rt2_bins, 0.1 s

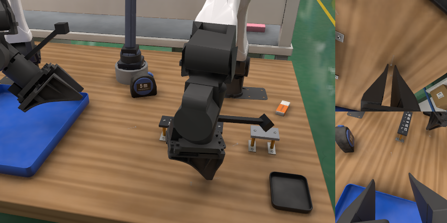R 269 -65 100, -2 69 -72, 91 32 27, 75. L 417 239 19, 3 -15 -99, 98 21 -1, 13. Camera 892 211 469, -83 -9 -55, -11 99 0

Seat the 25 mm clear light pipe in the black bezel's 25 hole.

0 128 128 128 128 128 128 0 129 128 127 128 128 128 211
